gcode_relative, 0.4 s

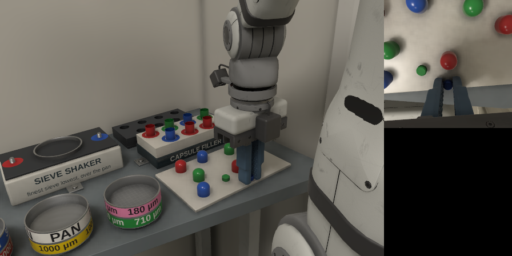R 296 -100 18, 0 0 -100, 3 -100 0, 13. Camera -38 210 305, 78 -47 -41, -54 -84 -5

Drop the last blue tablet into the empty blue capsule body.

G91 G1 X30.8 Y12.0 Z51.9 A0.0 B0.0 C0.0 S11.3
